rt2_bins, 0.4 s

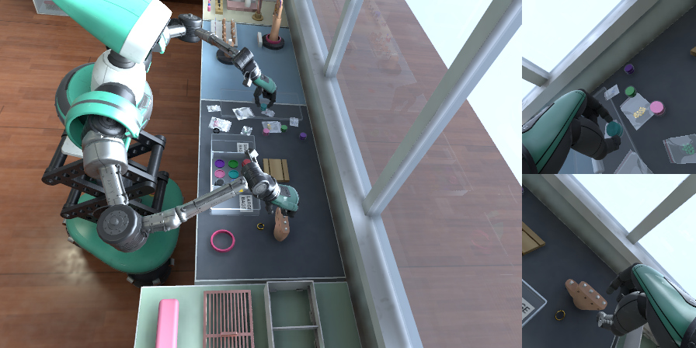R 582 -337 926, 0 1 -100, 97 26 0, 20, tips 15 22 124, 15 71 125, 6 43 74, -10 40 66, -22 39 60. L 552 213 841, 1 0 -100, -100 -3 -1, 14, tips 15 -26 124, 15 -66 126, 7 -45 63, -10 -42 56, -22 -42 51. Base. Camera 401 -926 1827, 11 62 -78, 99 0 14

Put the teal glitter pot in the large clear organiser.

0 128 128 128 128 128 128 201 128 128 128 128 128 128 128 128 128 128 128 128 128 128 128 105 58 129 127 129 105 255 128 128 128 128 128 128 128 128 128 128 128 128 128 128 128 128 128 128
